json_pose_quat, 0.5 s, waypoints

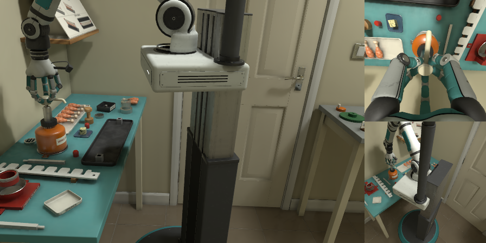R 514 -153 216, 0 0 -100, 90 44 0, 27, tips 0 -20 146, 20 -5 145, 12 18 145, -13 18 146, -20 -7 146. Base. Camera 272 965 591, -23 -89 -40, -97 23 5
{"arm": {"position": [0.514, -0.153, 0.216], "rotation": [0.003, 0.531, 0.847, -0.001], "gripper": 0.027, "thumb": [0.000, -0.020, 0.146], "index": [0.020, -0.005, 0.145], "middle": [0.012, 0.018, 0.145], "ring": [-0.013, 0.018, 0.146], "little": [-0.020, -0.007, 0.146]}, "base": [0.000, 0.000, 0.000]}

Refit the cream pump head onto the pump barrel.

{"arm": {"position": [0.513, -0.153, 0.204], "rotation": [0.001, 0.531, 0.847, -0.001], "gripper": 0.012, "thumb": [0.000, 0.007, 0.127], "index": [-0.015, 0.005, 0.117], "middle": [-0.009, -0.013, 0.117], "ring": [0.010, -0.014, 0.117], "little": [0.016, 0.005, 0.117]}}
